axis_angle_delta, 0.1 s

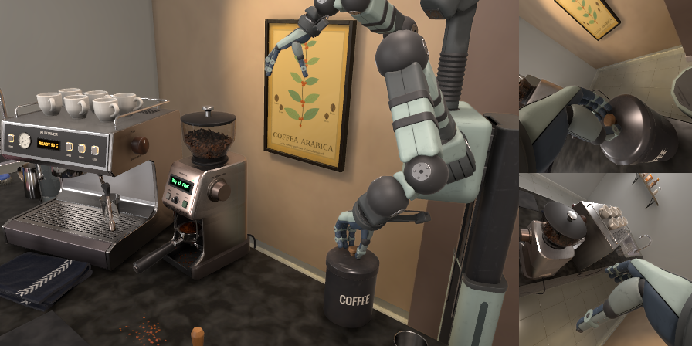R 467 52 475, 0 0 -100, 100 0 0, 81, tips 13 -10 103, 18 89 104, 3 90 105, -11 90 102. L 254 378 161, 5 -7 -100, -48 87 -8, 27, tips 12 -21 104, 18 -61 105, 3 -61 105, -10 -59 102. Camera 270 1164 613, 22 -91 -35, -97 -24 1

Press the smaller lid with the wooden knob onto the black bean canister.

right position: 0.0 0.1 0.0; rotation: -0.98 0.16 0.09 0.1
left position: -0.1 0.2 0.2; rotation: -0.52 0.37 0.77 0.1; gripper: 3.9; thumb: 0.1 1.3 0.0; index: 0.0 -0.2 0.0; middle: 0.0 -0.2 0.0; ring: 0.0 -0.4 0.0
